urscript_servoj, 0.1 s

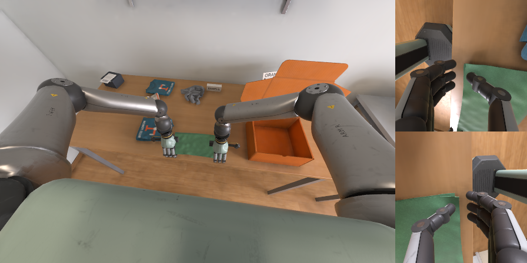R joints 83 11 -123 88 -62 5 -13, 424 -76 852, -21 -8 -98, -98 -1 21, 20, tips 0 -20 145, 23 18 147, 0 18 147, -23 18 147. L joints 80 38 -117 98 -60 0 -30, 420 197 851, -20 -8 -98, 98 1 -20, 18, tips 0 19 144, 23 -18 146, 0 -17 146, -23 -17 147. Torso joints 860. Base. Head 7 57. Camera 125 10 1572, 53 7 -84, 13 -99 0
servoj([1.4566, 0.1871, -2.1462, 1.5378, -1.0896, 0.0913, -0.2329]) # right
rq_move(215) # right
set_thumb([0.000, -0.020, 0.145]) # right
set_index([0.023, 0.018, 0.147]) # right
set_middle([0.000, 0.018, 0.147]) # right
set_ring([-0.023, 0.018, 0.147]) # right
servoj([1.3924, 0.6560, -2.0415, 1.7058, -1.0416, -0.0016, -0.5288]) # left
rq_move(218) # left
set_thumb([0.000, 0.019, 0.144]) # left
set_index([0.023, -0.018, 0.146]) # left
set_middle([0.000, -0.017, 0.146]) # left
set_ring([-0.023, -0.017, 0.147]) # left
set_torso([0.860])
set_base([0.000, 0.000, 0.0000])
set_head([0.1288, 0.9992])

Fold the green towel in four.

servoj([1.4522, 0.1883, -2.1421, 1.5524, -1.0983, 0.0970, -0.2220]) # right
rq_move(208) # right
set_thumb([0.000, -0.021, 0.145]) # right
set_index([0.023, 0.019, 0.147]) # right
set_middle([0.000, 0.019, 0.147]) # right
set_ring([-0.023, 0.019, 0.147]) # right
servoj([1.3865, 0.6649, -2.0400, 1.7282, -1.0472, -0.0001, -0.5178]) # left
rq_move(207) # left
set_thumb([0.000, 0.021, 0.144]) # left
set_index([0.023, -0.020, 0.146]) # left
set_middle([0.000, -0.019, 0.146]) # left
set_ring([-0.023, -0.019, 0.147]) # left
set_base([0.000, 0.000, -0.0001])
set_head([0.1300, 0.9983])
